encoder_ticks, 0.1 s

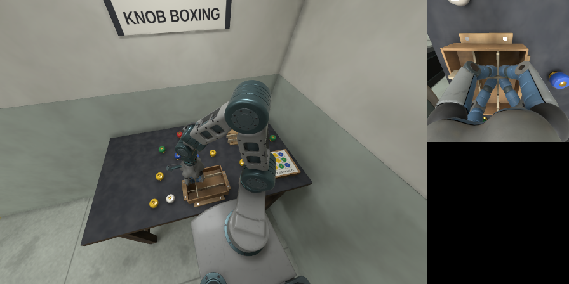R joints 32 -87 11 135 -2 36 104, 349 136 57, -4 0 -100, 66 -75 -2, 7, tips 0 -13 157, 13 0 157, 0 13 156, -13 0 157. Torso joints 573. Base. Camera 13 140 740, 61 -19 -77, -30 -95 0
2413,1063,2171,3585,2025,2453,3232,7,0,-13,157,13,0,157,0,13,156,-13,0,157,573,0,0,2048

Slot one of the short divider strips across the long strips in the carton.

2413,1064,2175,3586,2026,2448,3232,0,0,-4,152,-3,0,147,-1,-2,148,4,0,146,573,0,0,2048
